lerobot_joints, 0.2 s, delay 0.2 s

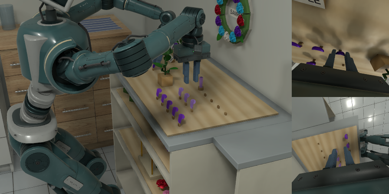R joints 141 63 -126 104 -67 95 128, 412 -342 181, 1 0 -100, -100 5 -1, 23. L joints 109 24 -120 74 123 -87 38, 497 152 49, -27 1 -96, -6 -100 1, 29. Torso joints 313. Base. Camera -158 -1390 713, 32 83 -45, 93 -37 -2
{"right_j1.pos": 141.3, "right_j2.pos": 63.2, "right_j3.pos": -126.2, "right_j4.pos": 104.1, "right_j5.pos": -67.3, "right_j6.pos": 95.2, "right_j7.pos": 127.7, "right_grip.pos": 21, "left_j1.pos": 108.6, "left_j2.pos": 23.5, "left_j3.pos": -119.5, "left_j4.pos": 74.5, "left_j5.pos": 123.4, "left_j6.pos": -86.6, "left_j7.pos": 38.3, "left_grip.pos": 27, "t1.pos": 312.8, "forward.pos": 0.0, "left.pos": 0.0, "turn_left.pos": 0.0}

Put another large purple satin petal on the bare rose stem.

{"right_j1.pos": 141.3, "right_j2.pos": 63.2, "right_j3.pos": -126.2, "right_j4.pos": 104.1, "right_j5.pos": -67.3, "right_j6.pos": 95.2, "right_j7.pos": 127.7, "right_grip.pos": 21, "left_j1.pos": 109.3, "left_j2.pos": 23.7, "left_j3.pos": -119.0, "left_j4.pos": 74.4, "left_j5.pos": 123.7, "left_j6.pos": -87.7, "left_j7.pos": 38.4, "left_grip.pos": 24, "t1.pos": 312.8, "forward.pos": 0.0, "left.pos": 0.0, "turn_left.pos": 0.0}
